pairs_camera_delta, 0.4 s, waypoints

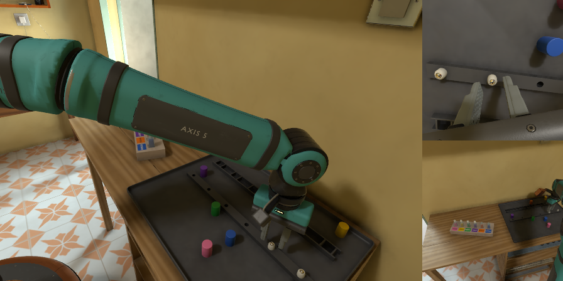R 141 221 537, -5 86 51, -85 -30 43, 31. Camera 1278, 5 -86 -51

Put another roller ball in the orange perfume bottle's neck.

position x=-1 y=+17 z=+10 rotation rx=+0.2 ry=-0.3 rz=-0.2
